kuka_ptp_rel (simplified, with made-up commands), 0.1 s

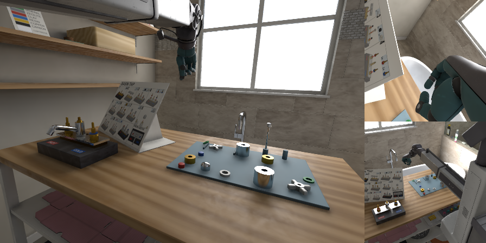R joints -14 101 197 11 -65 -19, 781 237 274, 1 -2 -100, 85 53 0, 0, tips 17 37 104, 19 58 104, 6 37 87, -9 31 78, -19 32 70. Torso joints 705. Base. Camera 172 -153 273, 83 52 -22, 54 -84 3

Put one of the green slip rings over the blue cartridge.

PTP_REL {A1 0.23, A2 -1.47, A3 -2.0, A4 -2.32, A5 2.36, A6 2.54}
GRIP(9.4)
SET_thumb({thumb_x 0.0, thumb_y -2.9, thumb_z -1.1})
SET_index({index_x -0.5, index_y 3.8, index_z -0.2})
